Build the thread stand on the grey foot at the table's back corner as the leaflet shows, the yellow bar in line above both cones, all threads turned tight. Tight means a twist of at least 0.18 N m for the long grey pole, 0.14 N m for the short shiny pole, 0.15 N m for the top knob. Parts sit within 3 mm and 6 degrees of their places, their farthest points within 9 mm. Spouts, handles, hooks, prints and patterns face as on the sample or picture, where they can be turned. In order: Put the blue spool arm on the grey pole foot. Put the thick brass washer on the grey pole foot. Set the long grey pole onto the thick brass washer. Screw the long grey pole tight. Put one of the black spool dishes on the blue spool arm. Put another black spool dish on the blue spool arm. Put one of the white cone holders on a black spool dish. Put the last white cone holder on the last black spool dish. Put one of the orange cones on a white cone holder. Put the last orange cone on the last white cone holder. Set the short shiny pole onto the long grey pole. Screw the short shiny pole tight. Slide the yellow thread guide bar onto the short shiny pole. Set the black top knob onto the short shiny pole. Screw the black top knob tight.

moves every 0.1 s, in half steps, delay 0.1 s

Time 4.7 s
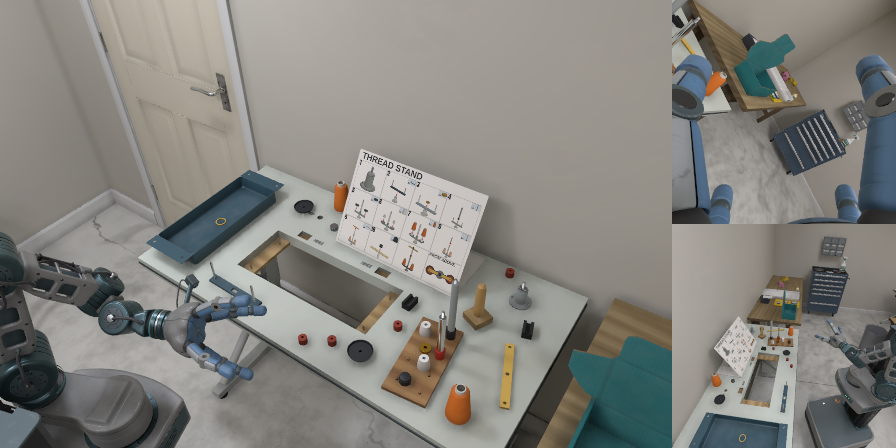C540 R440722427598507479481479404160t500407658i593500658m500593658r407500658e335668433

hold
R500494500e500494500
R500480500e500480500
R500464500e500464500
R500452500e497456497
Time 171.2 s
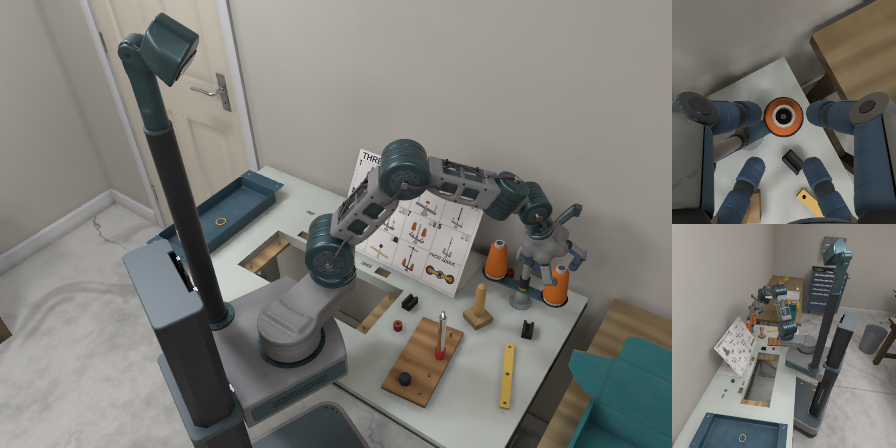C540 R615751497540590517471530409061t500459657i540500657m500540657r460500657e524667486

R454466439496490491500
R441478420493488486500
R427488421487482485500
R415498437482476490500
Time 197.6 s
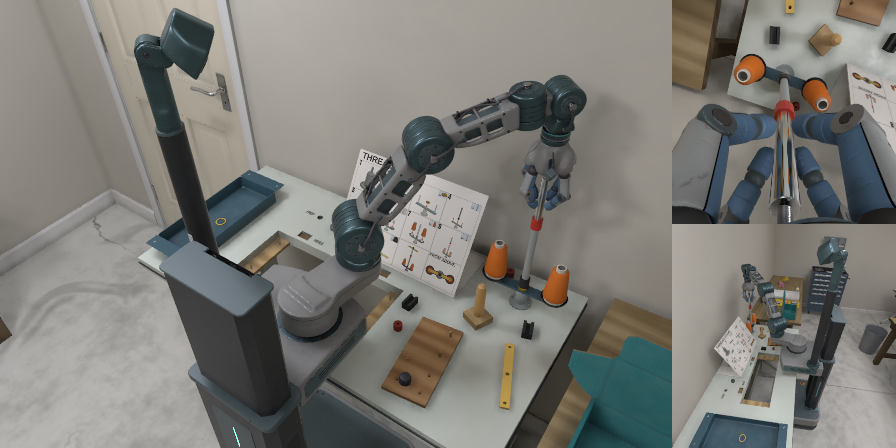C540 R607712513500600500445500584027t500477657i523500657m500523657r477500657e538666505

R500500502500390500500e497496495
R500498500500402500500
R500500500500418500500
R500500500500452500500
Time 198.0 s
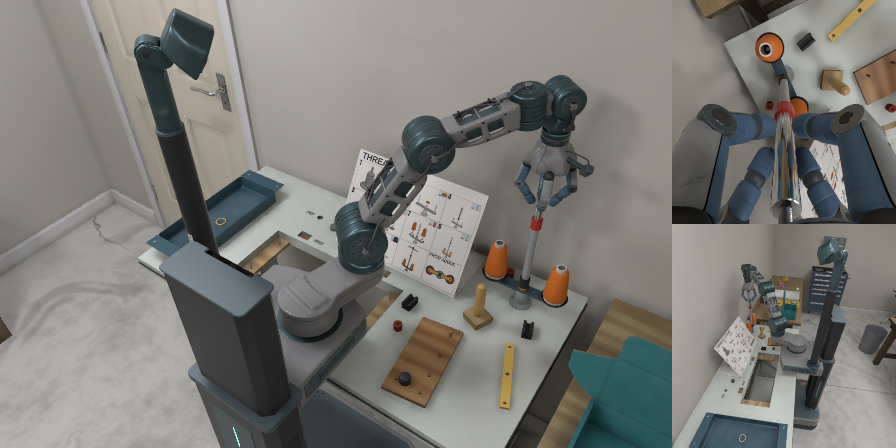C540 R607712513500600500402500520027t500477657i523500657m500523657r477500657e538665503

R498500500500482500500
hold
R500500500
hold
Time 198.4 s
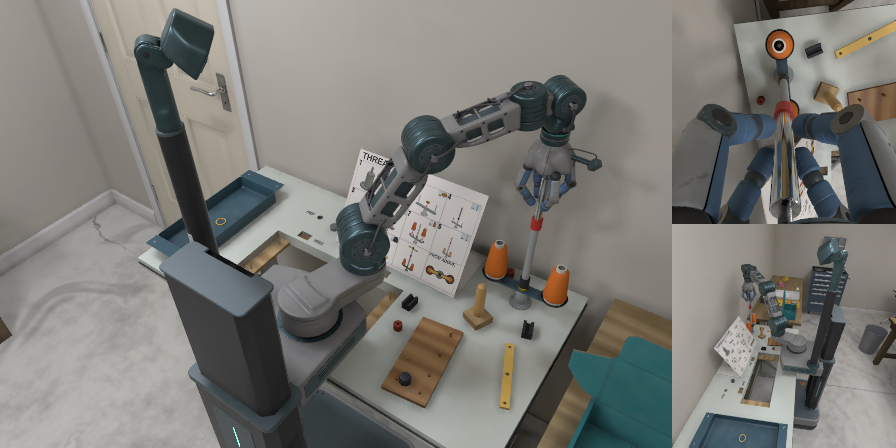C540 R607712513500600499400500498027t500477657i523500657m500523657r477500657e537664503

R500500500502502500500t500504500i495500500m500496500r504500500
R500500500502504500500
R500500500500506500500t500504500i495500500m500496500r504500500
R500500500498510500500t500504500i496500500m500496500r504500500
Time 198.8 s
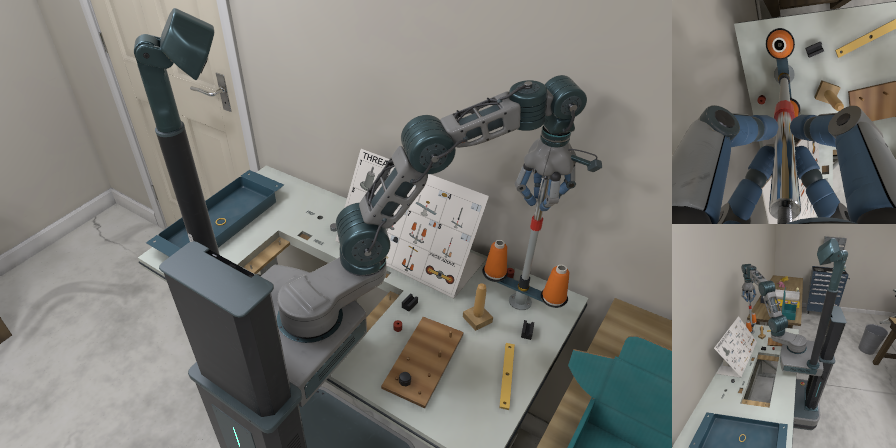C540 R607712513500600500400500500020t500480657i520500658m500520657r480500657e538664503

R500500500500534500500t500503499i494500498m500495498r506500498
R500500500500578500500t500512494i480500489m500481490r519500490
R500500500500608500500t500517490i472500482m500473483r527500483e499510512
R500498500500618500500t500517490i472500482m500473483r527500483
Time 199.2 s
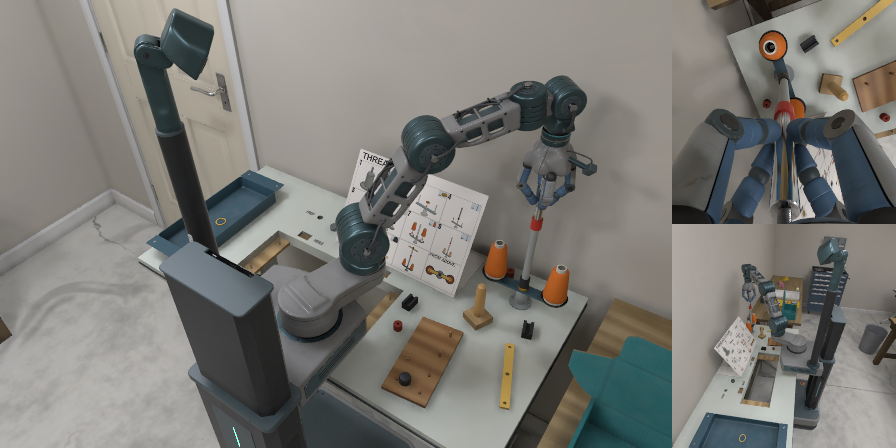C540 R607712513500600500404500528014t500484656i516500657m500517657r484500657e538664503

R500498500500620500500t500518489i470500479m500470480r529500480
R500498500498620500500t500519488i468500477m500469478r530500478
R500498500498620500500m500468478r531500478
R502496500500620498500t500520488i467500476m500467477r532500477
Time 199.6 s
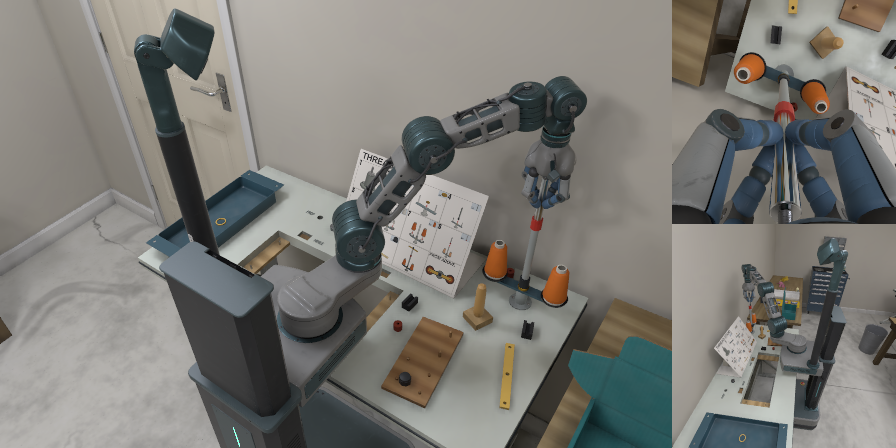C540 R607713513500600500470500595011t500485655i515500656m500516656r485500656e538666505

R502496498500622498500t500520487i466500475m500466476r533500476
R502496498500622500500m500466475e505514507
R502496498500620500500
R502496500500620500500
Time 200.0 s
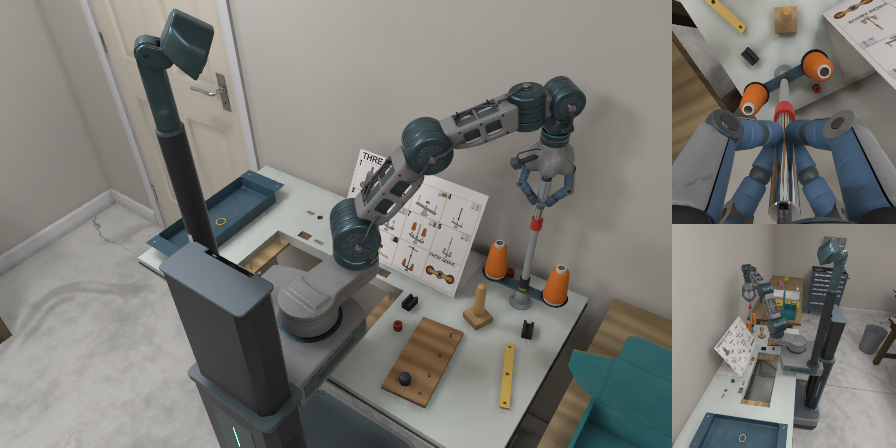C540 R607713513500600500554500584011t500485655i515500656m500516656r485500656e538668507

R502496498500620500500t500521487i465500474r533500475
R502496498500622500500
R502496498500622498500e503510505
R502496498500620498500
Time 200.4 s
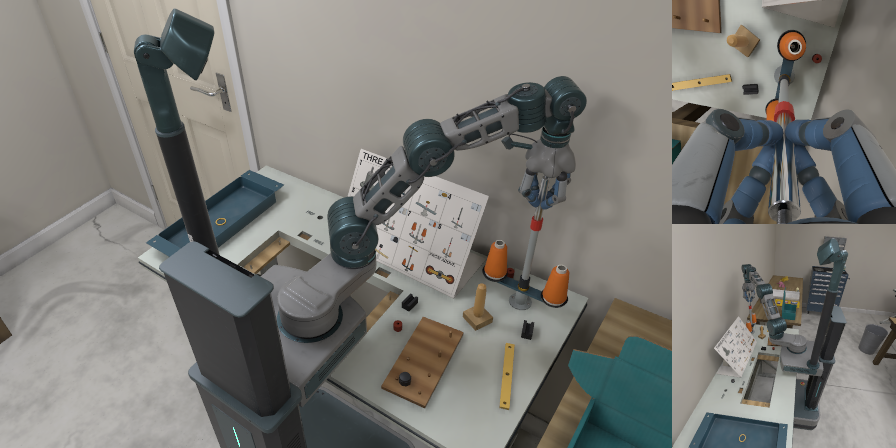C540 R607713513499600500599501512011t500485655i515500656m500516656r485500656e538670508

R502496498500620500500
R502496498500620500500
R502496498500622500500
R502496498500622500500e505510503
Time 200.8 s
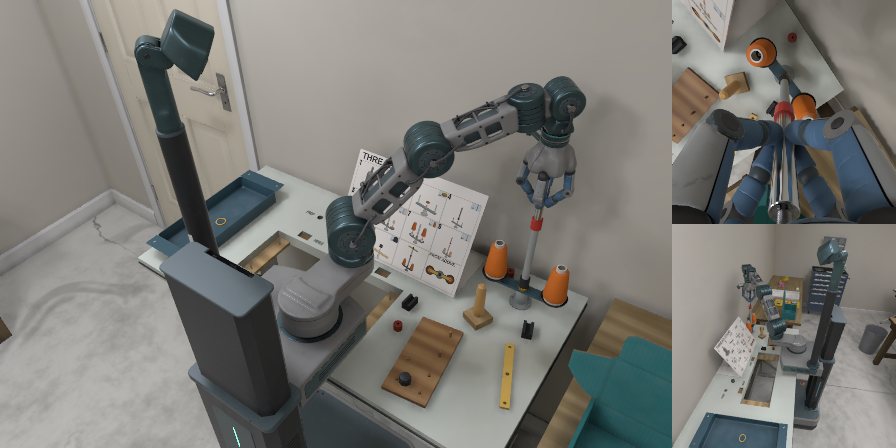C540 R607713513500600500580500440011t500485655i515500656m500516656r485500656e539671508

R502496498500620500500
R503496497500620498500
R503496497500620498500
R500496498500622500500e503512503
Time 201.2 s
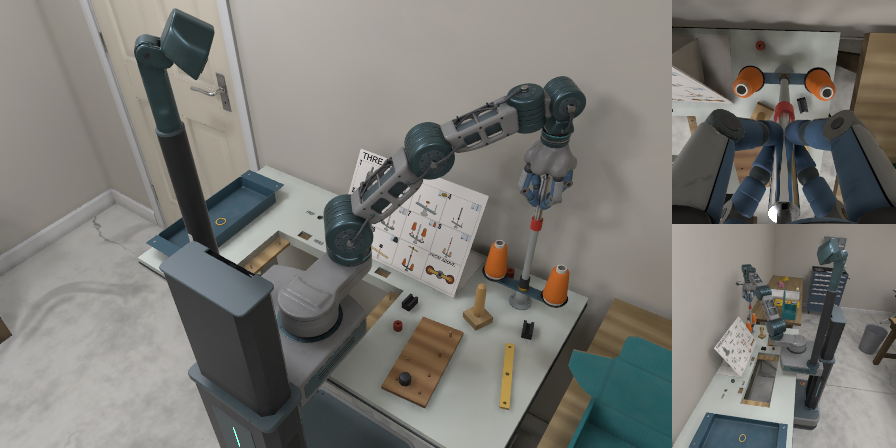C540 R607713513500600500494500400011t500485655i515500656m500516656r485500656e539672509

R500496498500622500500
R500496498500620500500
R500496498500612500500
R500496498500598500500
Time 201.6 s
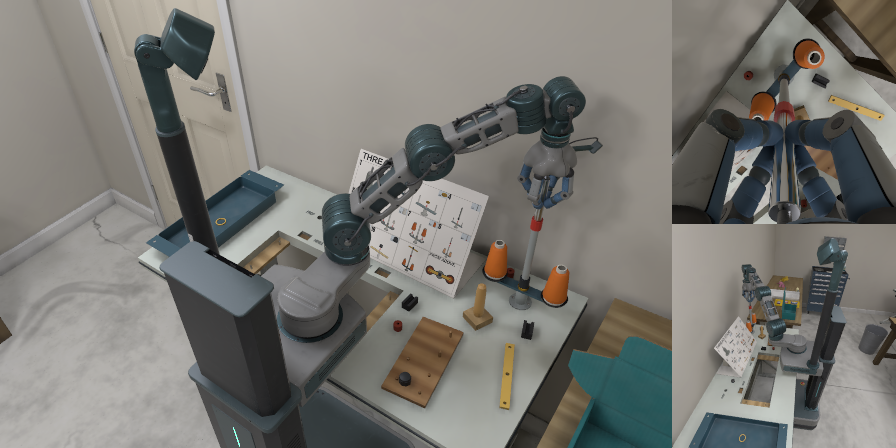C540 R607713513500600500419500441011t500485655i515500656m500516656r485500656e540674509

R500496498500570500500
R500496498500534500500
hold
hold
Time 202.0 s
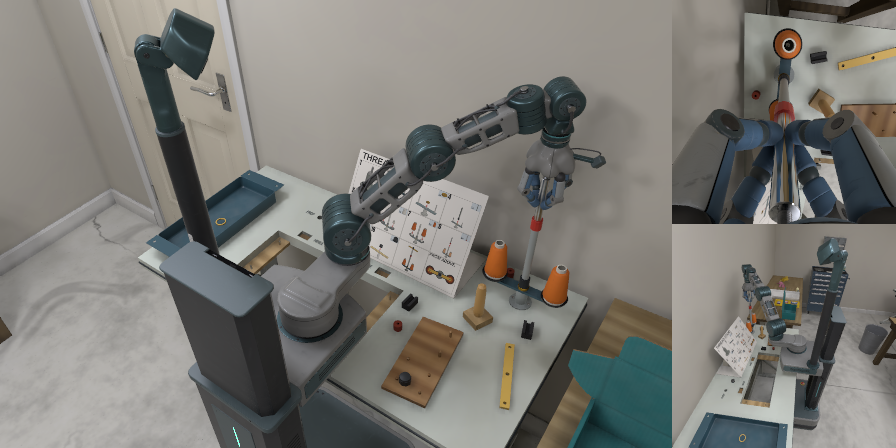C540 R607713513500600500402500479011t500485655i515500656m500516656r485500656e540674509

R500496498500498498500t500515491i473500482m500473482r526500482
R500496498500488498500t500505497i490500495m500490495r509500495
R500496498500450500500t500499500i501500500m500501500r499500500e504502499
R500498498500410500500t500497500i503500500m500503500r497500500
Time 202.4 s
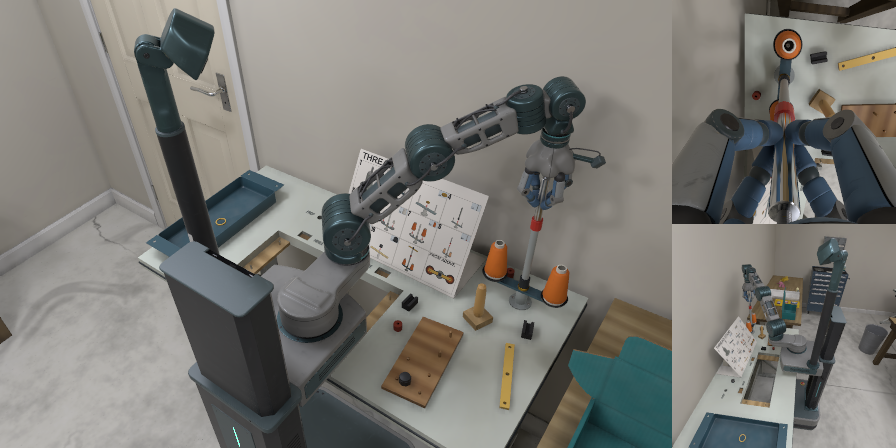C540 R607713513500600500404500472013t500484656i516500657m500517656r484500656e540674509

R500498498500390500500t500497500i504500500m500503500r497500500
R498498500500386500500
R500500500500388500500i502500500e500498500
R500500500500388500500
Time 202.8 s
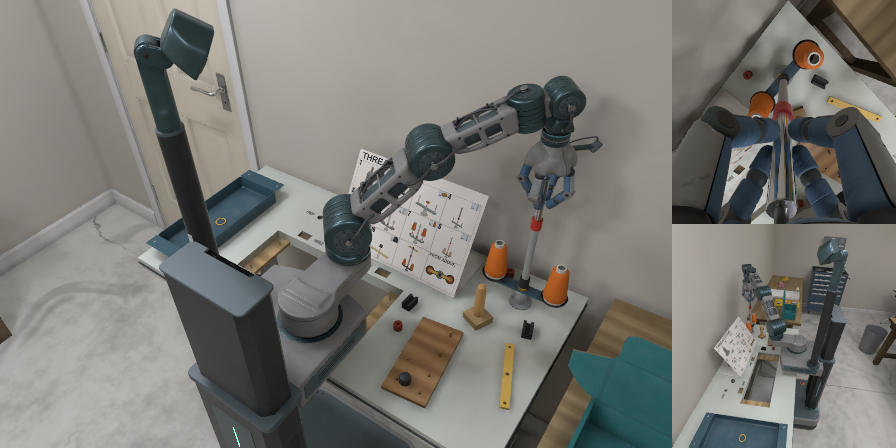C540 R607712512500600500452500412019t500481656i519500657m500520656r480500656e539673509

R500500500500386500500
R500500500500386500500
R500500500500388500500
R500500500500388500500e500500498
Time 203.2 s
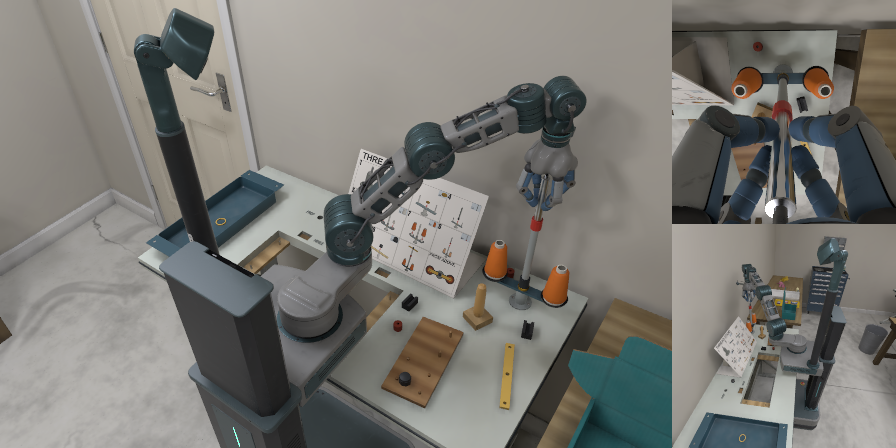C540 R607713512500600500532500405020t500481656i520500657m500520656r480500656e539671508

R500500500500388500500
R500500500500388500500
R500500500500388500500
R500500500500386500500
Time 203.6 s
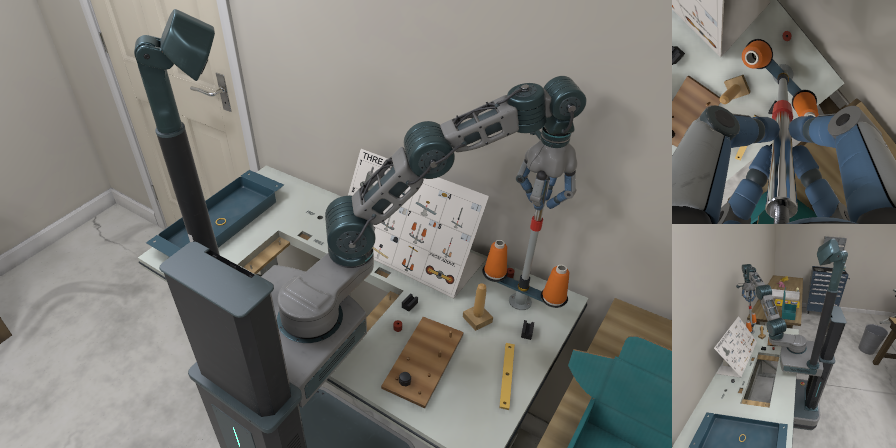C540 R607713513500600500591500459020t500481656i520500657m500520656r480500656e539670508

R500500500500386500500
R500500500500388500500e500498500
R500500498500388500500
R500500500498388500500
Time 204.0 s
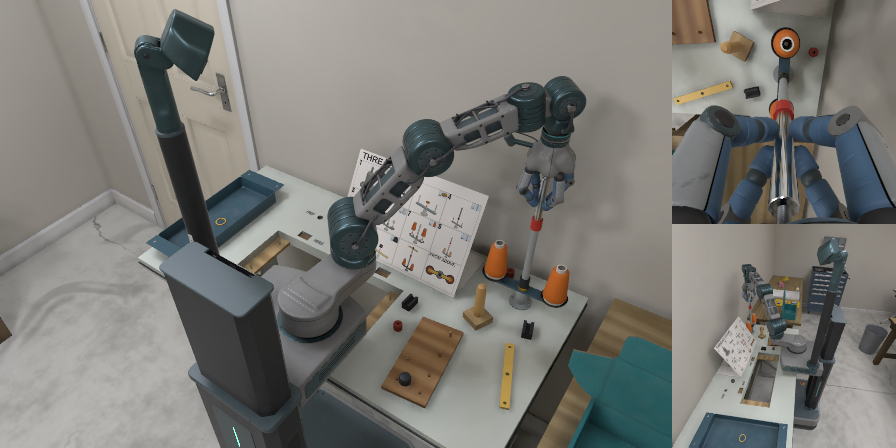C540 R607713513500600501592500539020t500481656i520500657m500520656r480500656e538669507

R500500500498388500500
R498498500500386500500
R500500500500386500500
R500500500500388500500t500499500i502500500m500501500r499500500e500498498
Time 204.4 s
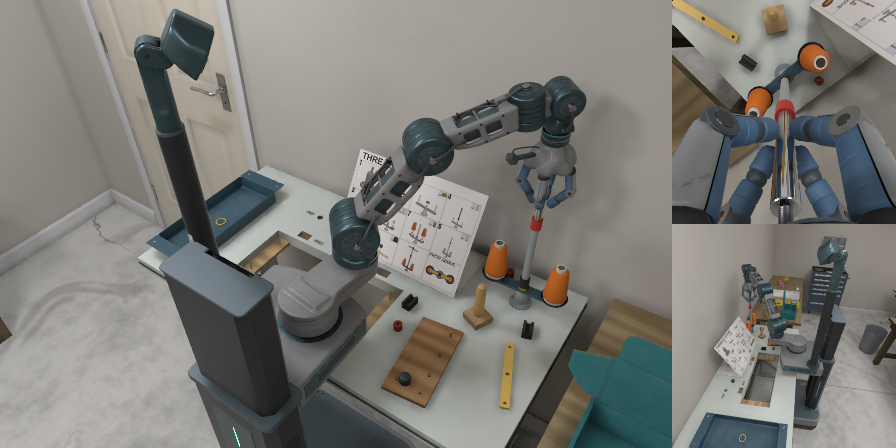C540 R607713512500600500534500594020t500481656i520500657m500520656r480500656e538667506

R500500500500388500500t500498500m500502500r498500500
R500500502500388500500t500497501i502500501
R500498500498388500500i502500501m500502501r498500501
R500500498498388500500t500498501m500502501r498500501
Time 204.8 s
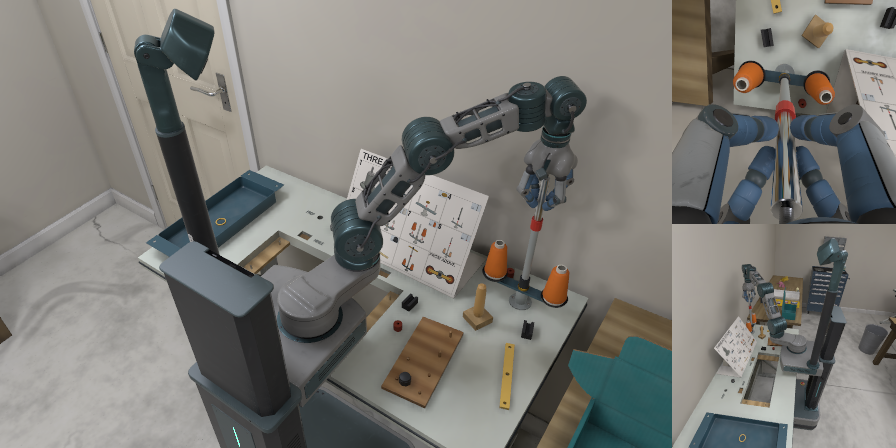C540 R607713513500600500454500589024t500479656i522500657m500522657r479500656e538666505

R500500500500386500500
R500500500500390500500i501500500e499494496
R500500500500402500500
R498500502500418500500
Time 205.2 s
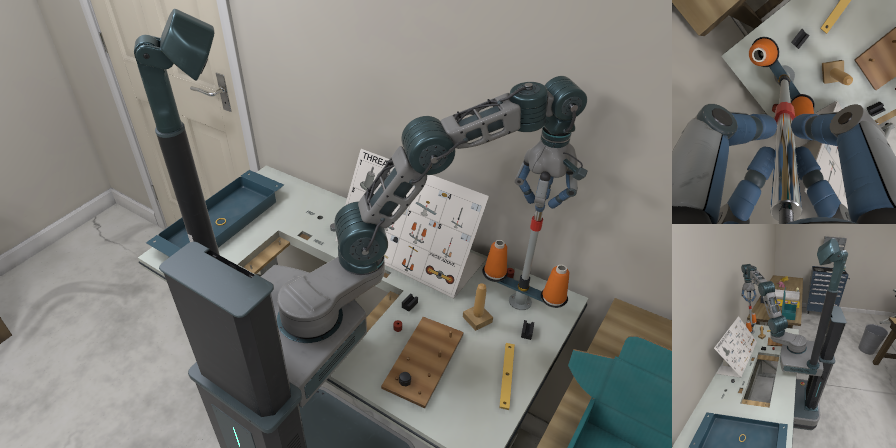C540 R607713512500600500404500528027t500477657i523500657m500523657r477500657e537665503

R498498500500452500500
R500498498
R500500502500498500500
hold
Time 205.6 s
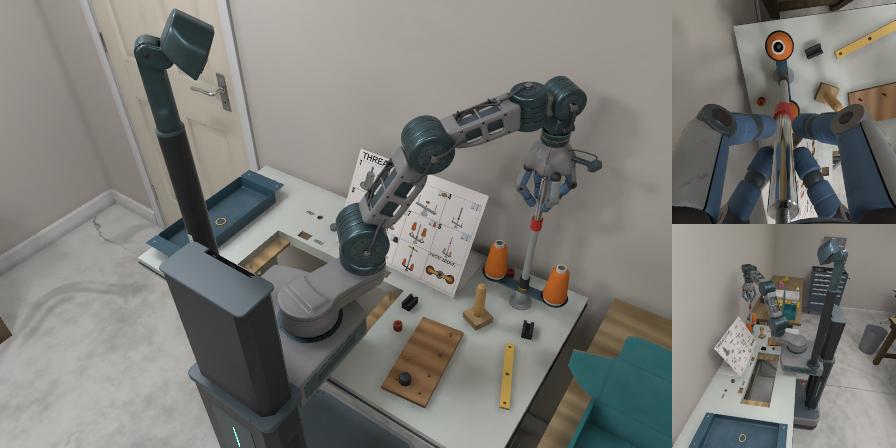C540 R607712512500600500400500499027t500477657i523500657m500523657r477500657e537664503

R500500500
Rt500504500i495500500m500495500r505500500
R500500500500504500500
R500500500500506500500i495500500m500495500r505500500
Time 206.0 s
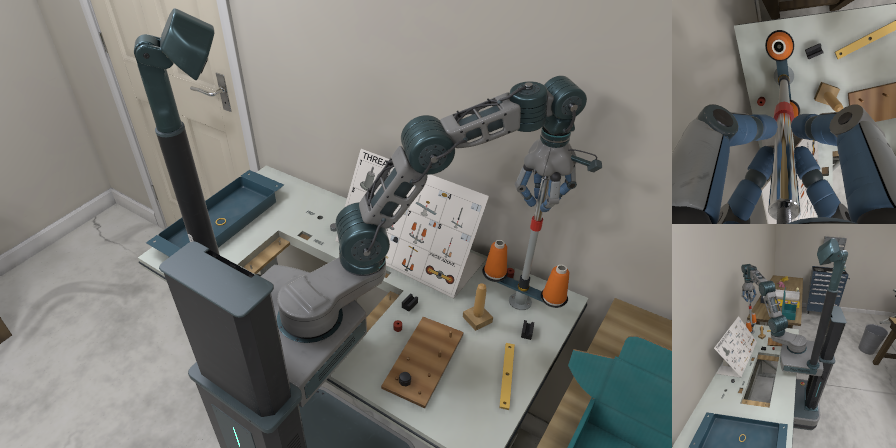C540 R607712513500600500400500500021t500480657i520500657m500520657r480500657e537664503

R500500500500508500500t500504500i496500500m500496500r504500500
R500500500500534500500t500506497i489500495m500489495r511500495
R500500500500578500500t500515491i475500484m500474484r525500484
R500500500500610500500t500517489i472500481m500471480r529500480
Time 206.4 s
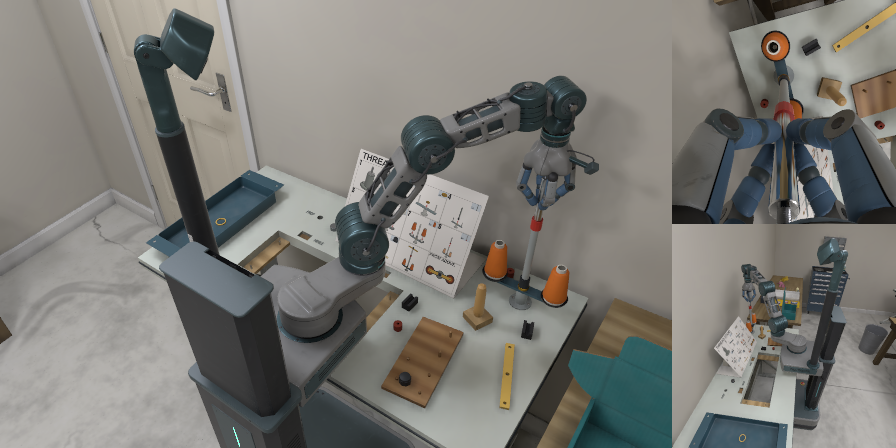C540 R607713513500600500404500528013t500485655i515500656m500516657r484500657e537665503

R500498500500620500500t500516490i472500481m500471480r529500480
R502498500500620500500t500521486i465500473m500464472r536500472
R502498500500620498500t500523485i463500470m500461469r539500469
R502498500500620498500t500524484i462500469m500461468r539500468
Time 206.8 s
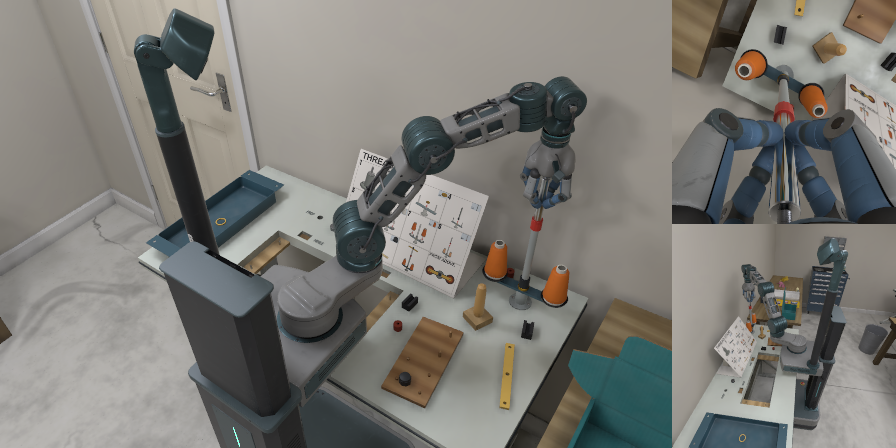C540 R607713513500600500460500592011t500485655i515500656m500515656r485500656e537666505

R502496500500620500500e504512509
R502496500500620500500
R502498500498620500500
R502498500500620500500
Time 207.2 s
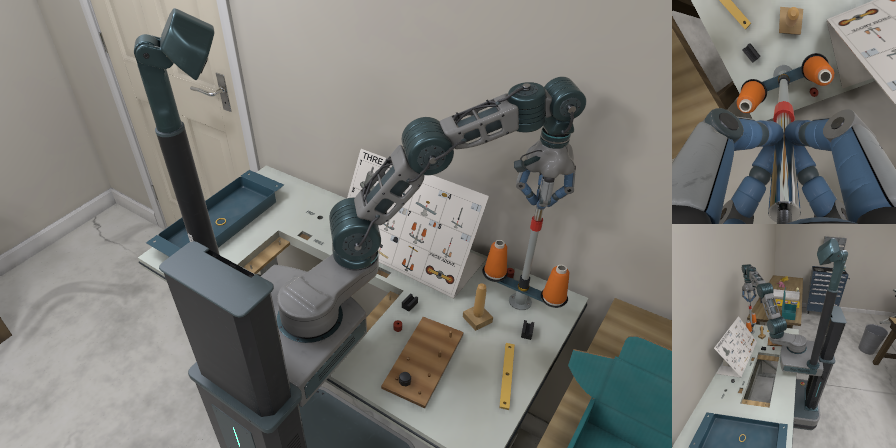C540 R607713513500600500545500589011t500485655i515500656m500515656r485500656e538668507

R502496498500620500500e505512505
R502496498500622500500
R502498498498622500500
R502498498500620500500
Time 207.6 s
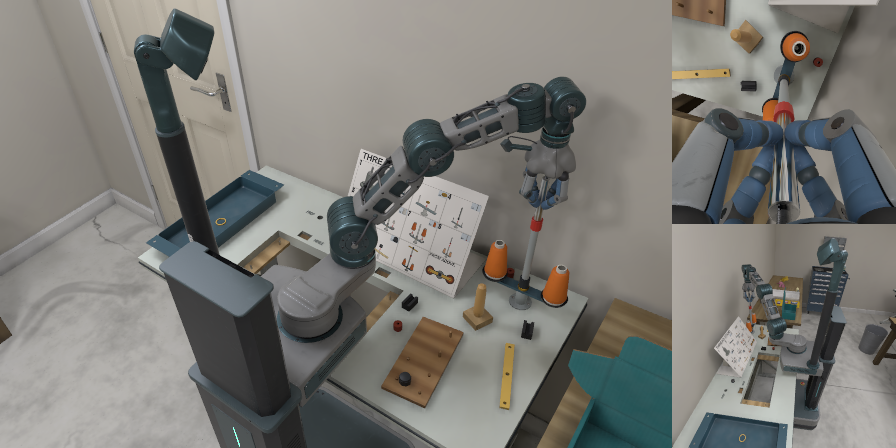C540 R607713513499600500598501522011t500485655i515500656m500515656r485500656e538669508

R502496498500620498500
R502496498500620498500e503510505
R502498498500620500500
R502498498500622500500
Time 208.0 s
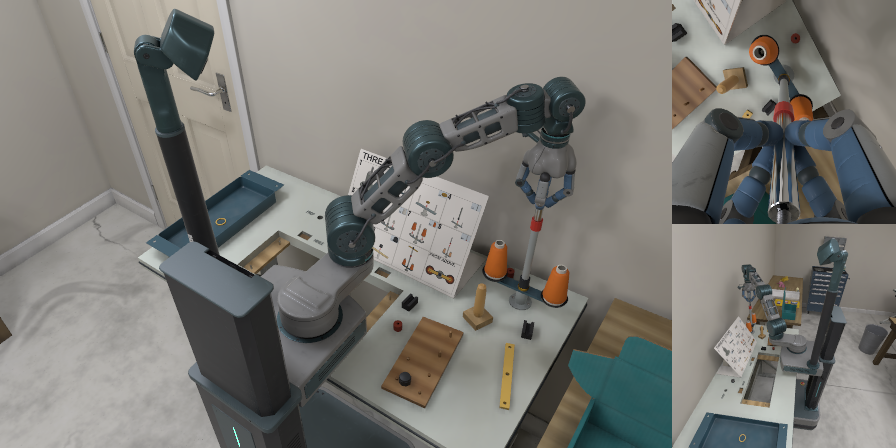C540 R607713513500600500586500448011t500485655i514500656m500515656r485500656e538670508

R500496498500620500500
R500496498500620500500
R500498498500620500500e503510503
R500498498500620500500
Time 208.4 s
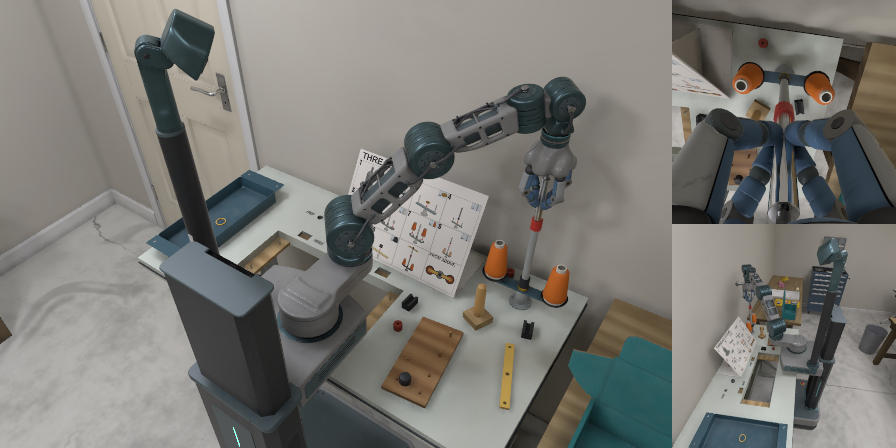C540 R607713513500600500504500400011t500485655i514500656m500515656r485500656e539672509

R500496498500622500500
R500498498500622500500
R500498498500620498500e499508504
R500496500500612498500
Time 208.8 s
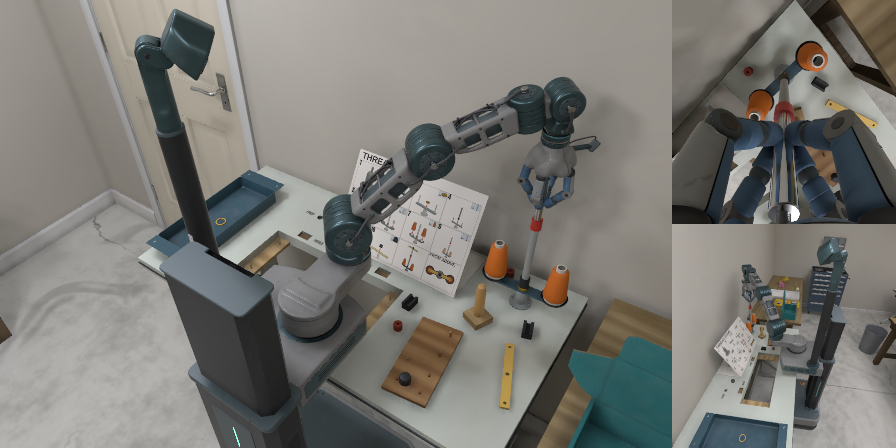C540 R607713513500600500425500434011t500486655i514500656m500515656r485500656e539673509

R500498500500598500500
R500498500500570500500
R500496500500534500500
hold
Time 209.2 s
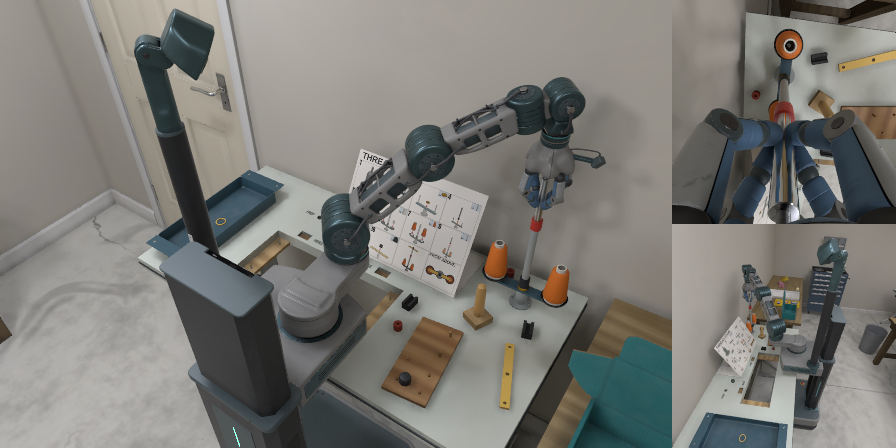C540 R607713513500600500402500478011t500486655i514500656m500515656r485500656e539674510

Rt500519488i467500475m500466474r534500474
Rt500516491i470500479m500469478r531500478
Rt500514492i475500483m500474483r526500483
R500498500500498500500t500505497i491500495m500491495r509500495
R500498500500488500500t500499500i501500500m500501500r499500500
R500498500500448500500t500497500i503500500m500503500r497500500
R500498500500408500500
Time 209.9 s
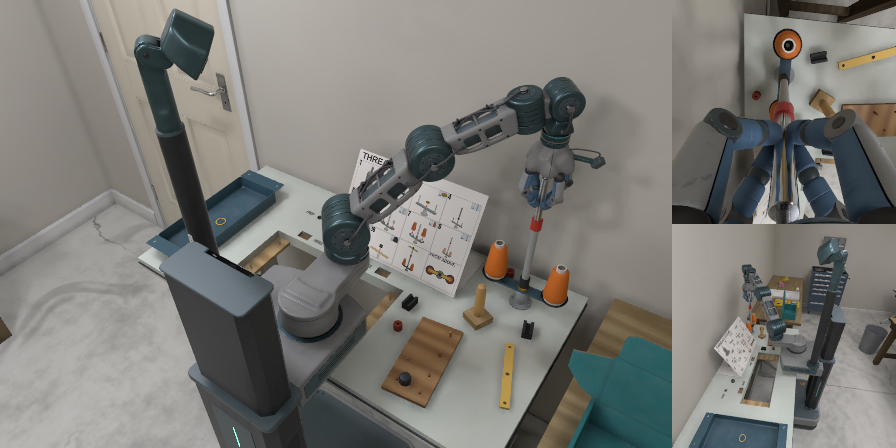C540 R607713513500600500403500476014t500484655i516500656m500517657r483500656e540674509

R500500500500388500500e498498500
R500500500500382500500
R500500500500382500500
R500500498500382500500t500501500
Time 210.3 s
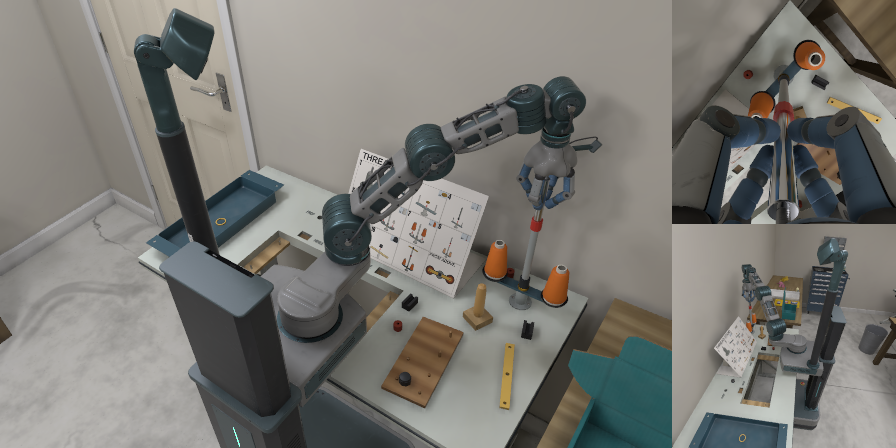C540 R607713513500600500455500411018t500482655i518500656m500519656r481500656e539672509

R500500498500382500500t500499500i503500500m500502500r498500500e500498498
R500500500500382500500
R498500502500384500500t500499500i502500500
R498500500500384500500
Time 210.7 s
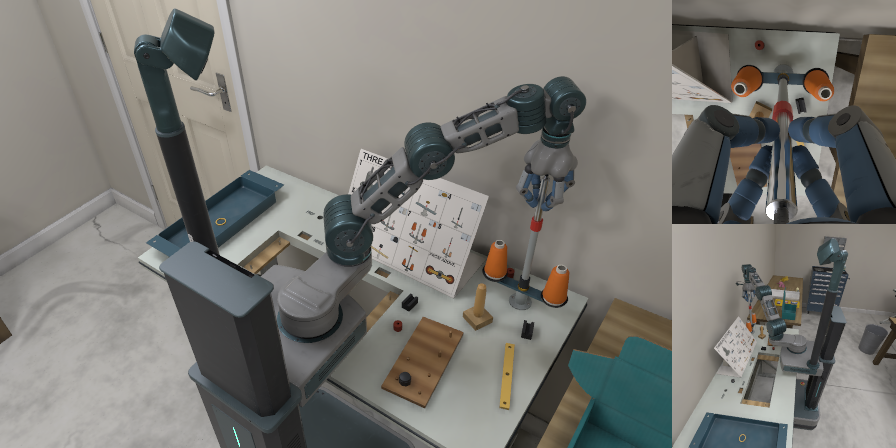C540 R607713513500600500528500404020t500481655i520500656m500520656r480500656e539672509

R500500500500382500500t500499501i501500501m500501501e502496498
R502500500500382500500t500497502i502500501m500502501r498500501
R500500500500382500500t500497502i502500501
R498500500500382500500t500497501i502500501m500502500r498500501
